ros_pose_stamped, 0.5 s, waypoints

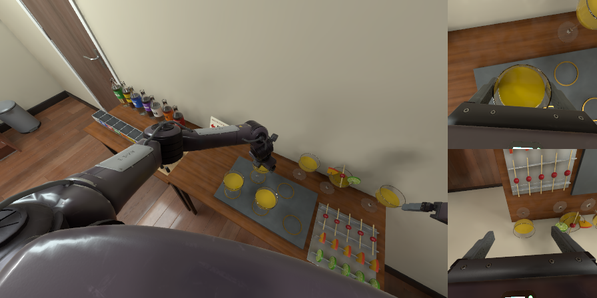R 390 -579 281, 33 -11 -94, 32 95 0, 110. L 552 -76 144, 28 -18 -94, -53 -85 0, 94. Base. Camera 127 12 818, 56 14 -81, 23 -97 0
right_pose: {position: {x: 0.3898, y: -0.5794, z: 0.2813}, orientation: {x: 0.160, y: 0.971, z: -0.028, w: 0.175}}
right_gripper: {position: 0.1100}
left_pose: {position: {x: 0.5518, y: -0.0755, z: 0.1436}, orientation: {x: 0.947, y: -0.274, z: 0.160, w: 0.047}}
left_gripper: {position: 0.0940}
base: {forward: 0.0000, left: 0.0000, turn_left: 0.000}

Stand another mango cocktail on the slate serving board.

right_pose: {position: {x: 0.3896, y: -0.5791, z: 0.2815}, orientation: {x: 0.160, y: 0.971, z: -0.029, w: 0.175}}
left_pose: {position: {x: 0.5522, y: -0.0760, z: 0.1360}, orientation: {x: 0.947, y: -0.273, z: 0.160, w: 0.047}}
left_gripper: {position: 0.0880}
base: {forward: 0.0001, left: 0.0002, turn_left: 0.000}
